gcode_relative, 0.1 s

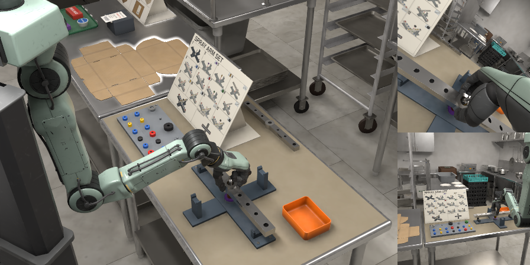R 447 -296 83, 0 1 -100, 85 -53 -1, 34, tips 20 27 149, 31 80 150, 9 81 150, -13 52 67. Base. Camera -636 -864 1265, 66 42 -62, 50 -86 -4

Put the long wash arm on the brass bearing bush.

G91 G1 X-0.3 Y-0.1 Z-1.7 A0.0 B0.0 C0.0 S19.0
M100 (thumb) 1.7 0.1 -0.1
